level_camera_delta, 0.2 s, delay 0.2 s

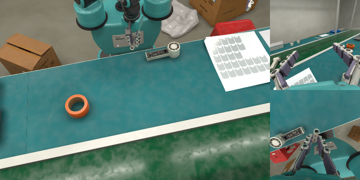R -41 860 771, 1 100 1, -92 1 40, 19. L 343 648 756, -33 7 -94, -94 -11 32, 116. Camera 1714, -4 86 51, 100 4 0

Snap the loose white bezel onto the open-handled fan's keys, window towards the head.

R535498498499430498494 L500500500500500500500
